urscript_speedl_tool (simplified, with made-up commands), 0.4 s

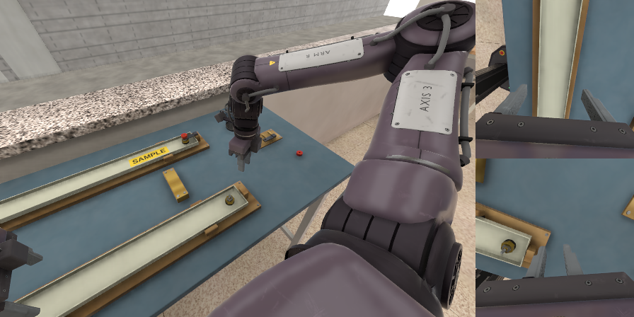R 21 443 422, -1 100 -1, 48 1 88, 28. L -379 410 85, 0 100 0, -56 0 83, 92. Base. Camera 524, 0 70 71, 100 0 0

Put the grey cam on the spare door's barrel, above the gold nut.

right: speedl(in_tool([0.010, 0.237, -0.007, 0.00, -0.01, -1.15]), a=5)
right: rq_move(190)
left: speedl(in_tool([-0.001, 0.000, 0.000, 0.00, 0.00, 0.00]), a=5)
left: rq_move(42)
set_base([0.000, 0.000, 0.000])
